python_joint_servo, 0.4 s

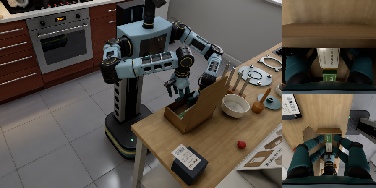R joints 104 39 -81 93 -75 103 56, 477 -145 248, -1 8 -100, -100 -2 1, 22, tips 19 -19 131, 19 19 131, -19 19 131, -19 -19 131. L joints 70 31 -77 96 -105 90 64, 473 80 21, 0 -7 -100, 100 2 0, 68, tips 19 42 131, 19 -42 131, -19 -42 131, -19 42 131. Torso joints 604. Base. Camera 922 -755 906, -56 48 -67, 60 80 8
right.servo_j([1.821, 0.683, -1.416, 1.615, -1.301, 1.805, 0.975])
right.gripper.move(0.022)
right.move_thumb(0.019, -0.019, 0.131)
right.move_index(0.019, 0.019, 0.131)
right.move_middle(-0.019, 0.019, 0.131)
right.move_ring(-0.019, -0.019, 0.131)
left.servo_j([1.216, 0.537, -1.348, 1.672, -1.837, 1.571, 1.110])
left.gripper.move(0.068)
left.move_thumb(0.019, 0.042, 0.131)
left.move_index(0.019, -0.042, 0.131)
left.move_middle(-0.019, -0.042, 0.131)
left.move_ring(-0.019, 0.042, 0.131)
torso.move(0.604)
base.move(0.000, 0.000, 0.000)

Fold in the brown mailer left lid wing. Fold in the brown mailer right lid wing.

right.servo_j([1.814, 0.594, -1.433, 1.421, -1.349, 1.801, 0.869])
left.servo_j([1.279, 0.536, -1.302, 1.693, -1.776, 1.649, 1.128])
left.gripper.move(0.067)
left.move_thumb(0.019, 0.041, 0.131)
